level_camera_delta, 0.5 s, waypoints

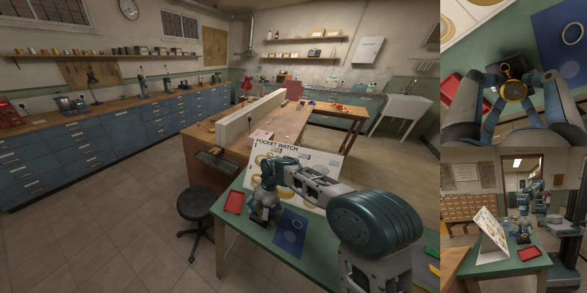R 194 605 421, 0 100 0, -19 0 -98, 52, tips 0 -36 157, 36 0 158, 0 35 157, -35 0 157. Base. Camera 658, 0 52 85, 100 0 0

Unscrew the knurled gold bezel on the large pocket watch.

R500500500500500500512t500495500i505500500m500505500r495500500
